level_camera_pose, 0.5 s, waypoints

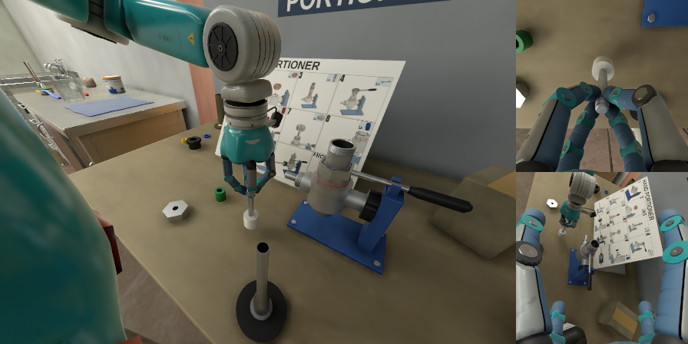R 238 -169 38, -48 53 70, 87 16 47, 126, tips 0 -73 123, 72 0 123, 0 72 123, -72 0 123. L -16 212 248, 0 100 0, 98 0 18, 5, tips 0 11 122, 11 0 123, 0 -8 122, -8 0 123. Base. Head 44 35. Camera 1240, 0 58 82, 100 0 0
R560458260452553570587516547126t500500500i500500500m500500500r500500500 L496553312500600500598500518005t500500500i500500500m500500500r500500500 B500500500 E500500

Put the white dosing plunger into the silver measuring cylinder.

R560458259 L519508317499600501598501518000t500482488i471500479m500526480r527500480
